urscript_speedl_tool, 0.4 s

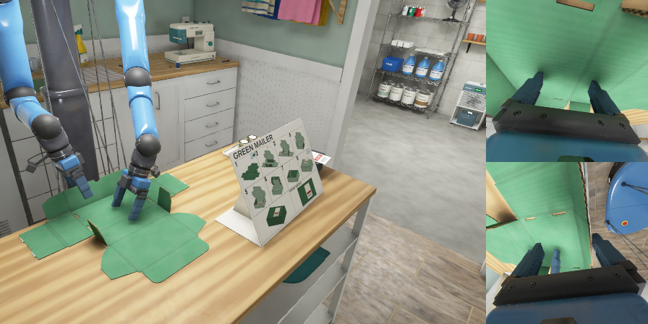R -468 638 906, 31 95 -2, -69 24 68, 94. L -330 691 890, -30 89 -35, 75 0 -66, 88. Base. Camera 711, 4 48 88, 100 -8 0

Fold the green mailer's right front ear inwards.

speedl(in_tool([0.068, 0.002, 0.004, -0.05, 0.02, -0.04]), a=5) # right
rq_move(39) # right
speedl(in_tool([0.000, 0.000, 0.000, 0.00, 0.00, 0.00]), a=5) # left
rq_move(16) # left
set_base([0.000, 0.000, 0.000])
